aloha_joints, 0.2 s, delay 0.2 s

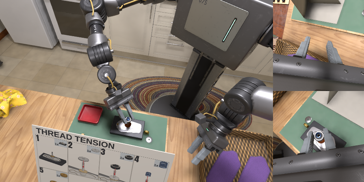R joints 79 27 -98 92 -35 6 -111, 572 -13 906, 7 70 -71, 99 -10 0, 26. L joints 102 38 -121 137 -72 -50 131, 516 264 957, 65 0 -76, -63 -56 -54, 44. Torso joints 750. Base. Camera 805 229 1540, -45 -41 -79, -72 69 6
[1.788, 0.656, -2.106, 2.384, -1.250, -0.873, 2.286, 0.40, 1.387, 0.474, -1.709, 1.606, -0.615, 0.109, -1.942, 0.24, 0.750, 0.000, 0.000, 0.000]

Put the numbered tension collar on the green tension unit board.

[1.788, 0.656, -2.105, 2.382, -1.249, -0.871, 2.283, 0.40, 1.414, 0.469, -1.708, 1.512, -0.636, 0.199, -1.976, 0.19, 0.750, 0.000, 0.000, 0.000]
